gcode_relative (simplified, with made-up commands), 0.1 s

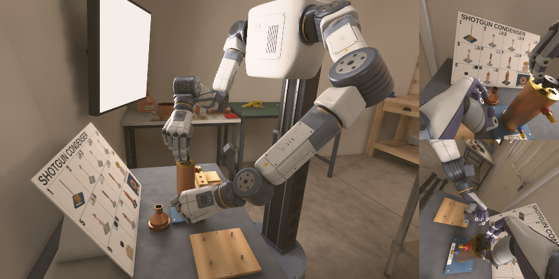R 536 112 198, -1 1 -100, 68 73 0, 20, tips 16 27 125, 25 64 125, 7 60 124, -11 43 56, -22 42 51. L 568 196 96, -12 -76 -64, -99 15 0, 11, tips 18 -28 107, 18 -66 108, 6 -43 74, -10 -40 66, -21 -39 59. Base. Camera 815 694 464, -51 -80 -31, -85 53 3

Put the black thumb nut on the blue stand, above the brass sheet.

T1 G91 G1 X0.0 Y0.0 Z0.0 A0.0 B0.0 C0.0 S35.8
T1 M100 (thumb) -0.1 -2.8 -0.4
T1 M100 (index) 0.1 2.3 0.0
T1 M100 (middle) 0.0 3.6 0.5
T1 M100 (ring) 0.1 -1.2 2.9
T1 M100 (little) 0.0 -1.4 2.0
T2 G91 G1 X0.0 Y0.0 Z0.0 A0.0 B0.0 C0.0 S11.7
